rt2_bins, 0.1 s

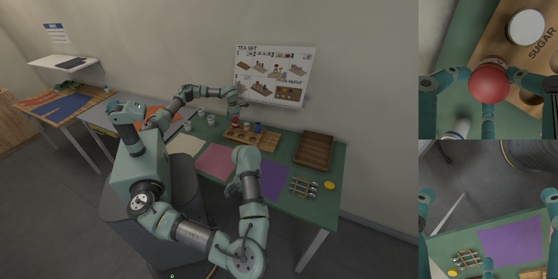R 409 -191 197, 0 0 -100, 0 100 0, 142, tips 0 -82 147, 71 41 147, -71 41 147. L 564 476 92, 14 15 -98, 32 -94 -10, 51, tips 0 34 146, 29 -17 146, -28 -17 146. Base. Camera 271 -587 892, 6 75 -66, 97 -19 -13

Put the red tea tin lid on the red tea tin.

0 128 128 128 128 128 128 0 128 128 128 128 128 128 128 128 128 128 128 128 128 128 128 160 128 129 128 129 127 128 127 127 128 128 128 128
